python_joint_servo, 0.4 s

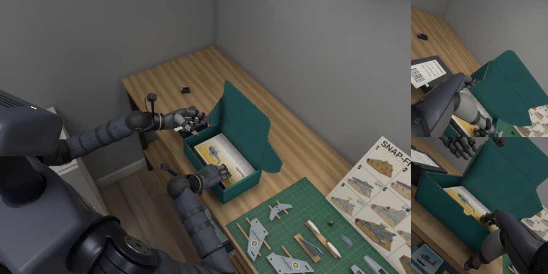R joints 28 30 -60 117 -11 -85 71, 504 -107 879, 28 -4 -96, 95 -14 29, 96, tips 15 -12 123, 21 105 124, 4 108 125, -13 107 121, -28 105 102. L joints 28 25 -37 110 23 -46 110, 590 7 1034, 30 -93 -22, -90 -35 26, 96, tips 15 13 123, 21 -107 124, 4 -107 125, -13 -107 122, -28 -103 103. Torso joints 739. Base. Camera 26 -460 1837, 51 40 -76, 61 -79 -1
right.servo_j([0.486, 0.530, -1.051, 2.051, -0.195, -1.492, 1.246])
right.gripper.move(0.096)
right.move_thumb(0.015, -0.012, 0.123)
right.move_index(0.021, 0.105, 0.124)
right.move_middle(0.004, 0.108, 0.125)
right.move_ring(-0.013, 0.107, 0.121)
right.move_little(-0.028, 0.105, 0.102)
left.servo_j([0.483, 0.432, -0.648, 1.920, 0.407, -0.795, 1.920])
left.gripper.move(0.096)
left.move_thumb(0.015, 0.013, 0.123)
left.move_index(0.021, -0.107, 0.124)
left.move_middle(0.004, -0.107, 0.125)
left.move_ring(-0.013, -0.107, 0.122)
left.move_little(-0.028, -0.103, 0.103)
torso.move(0.739)
base.move(0.000, 0.000, 0.000)

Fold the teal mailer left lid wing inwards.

right.servo_j([0.485, 0.528, -1.046, 2.038, -0.163, -1.492, 1.241])
right.gripper.move(0.089)
right.move_index(0.021, 0.105, 0.125)
right.move_middle(0.004, 0.093, 0.127)
right.move_little(-0.028, 0.104, 0.102)
left.servo_j([0.477, 0.454, -0.644, 1.933, 0.425, -0.786, 1.918])
left.move_thumb(0.015, 0.012, 0.123)
left.move_index(0.021, -0.105, 0.125)
left.move_middle(0.004, -0.106, 0.125)
left.move_little(-0.028, -0.104, 0.103)
